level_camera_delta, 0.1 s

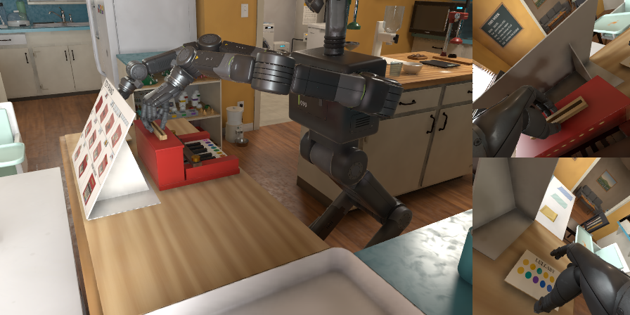R -458 491 1344, 0 100 0, -89 0 -45, 96, tips 15 -9 124, 23 103 125, 6 103 125, -10 40 66, -22 39 60. L -244 393 1076, -8 100 -3, 89 8 44, 21, tips 15 -27 126, 22 -63 128, 3 -63 128, -10 -40 66, -22 -39 59. Base. Camera 1416, 0 42 91, 100 -1 0

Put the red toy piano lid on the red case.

R500500500t500500500i500500500m500500500r500500500l500500500 L500492500500500500504t500502500i499498500m500498500r500500500l500500500 B500500500
